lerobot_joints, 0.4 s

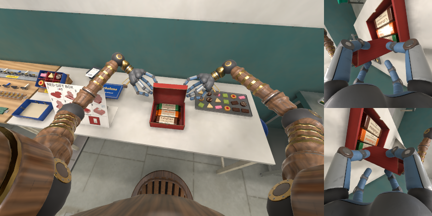R joints 49 67 -88 81 119 -79 -45, 685 -127 1053, -26 75 -60, 44 65 62, 70, tips 0 -45 179, 45 -1 179, 0 44 179, -45 0 179. L joints 44 55 -68 78 103 -95 -42, 691 133 1054, -30 -74 -61, -41 67 -61, 70, tips 0 45 179, 44 1 179, 0 -45 179, -45 0 179. Torso joints 449. Base. Head 5 55. Camera 112 6 1683, 57 5 -82, 9 -100 0
{"right_j1.pos": 49.0, "right_j2.pos": 67.0, "right_j3.pos": -87.6, "right_j4.pos": 81.2, "right_j5.pos": 119.2, "right_j6.pos": -78.9, "right_j7.pos": -44.5, "right_grip.pos": 36, "right_thumb_x.pos": 0.0, "right_thumb_y.pos": -45.0, "right_thumb_z.pos": 179.0, "right_index_x.pos": 44.7, "right_index_y.pos": -0.6, "right_index_z.pos": 179.0, "right_middle_x.pos": -0.1, "right_middle_y.pos": 44.5, "right_middle_z.pos": 178.6, "right_ring_x.pos": -44.7, "right_ring_y.pos": -0.1, "right_ring_z.pos": 179.1, "left_j1.pos": 43.8, "left_j2.pos": 54.7, "left_j3.pos": -67.7, "left_j4.pos": 77.9, "left_j5.pos": 102.9, "left_j6.pos": -95.2, "left_j7.pos": -41.9, "left_grip.pos": 36, "left_thumb_x.pos": 0.0, "left_thumb_y.pos": 45.0, "left_thumb_z.pos": 178.7, "left_index_x.pos": 44.4, "left_index_y.pos": 0.6, "left_index_z.pos": 178.7, "left_middle_x.pos": 0.0, "left_middle_y.pos": -44.7, "left_middle_z.pos": 178.9, "left_ring_x.pos": -44.8, "left_ring_y.pos": 0.3, "left_ring_z.pos": 178.8, "t1.pos": 449.4, "forward.pos": 0.0, "left.pos": 0.0, "turn_left.pos": 0.0, "pan.pos": 4.9, "tilt.pos": 55.0}

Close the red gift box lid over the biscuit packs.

{"right_j1.pos": 62.4, "right_j2.pos": 63.3, "right_j3.pos": -93.2, "right_j4.pos": 102.3, "right_j5.pos": 104.3, "right_j6.pos": -64.5, "right_j7.pos": -48.7, "right_grip.pos": 36, "right_thumb_x.pos": 0.0, "right_thumb_y.pos": -44.2, "right_thumb_z.pos": 179.2, "right_index_x.pos": 45.7, "right_index_y.pos": 1.4, "right_index_z.pos": 179.0, "right_middle_x.pos": -0.1, "right_middle_y.pos": 44.6, "right_middle_z.pos": 178.5, "right_ring_x.pos": -44.7, "right_ring_y.pos": 0.0, "right_ring_z.pos": 179.0, "left_j1.pos": 58.4, "left_j2.pos": 45.4, "left_j3.pos": -73.5, "left_j4.pos": 99.7, "left_j5.pos": 90.0, "left_j6.pos": -86.7, "left_j7.pos": -49.6, "left_grip.pos": 36, "left_thumb_x.pos": 0.0, "left_thumb_y.pos": 45.0, "left_thumb_z.pos": 178.7, "left_index_x.pos": 45.4, "left_index_y.pos": -1.4, "left_index_z.pos": 179.5, "left_middle_x.pos": 0.3, "left_middle_y.pos": -44.5, "left_middle_z.pos": 178.8, "left_ring_x.pos": -44.8, "left_ring_y.pos": 0.3, "left_ring_z.pos": 178.7, "t1.pos": 449.3, "forward.pos": -0.1, "left.pos": -0.1, "turn_left.pos": 0.0, "pan.pos": 4.9, "tilt.pos": 55.1}
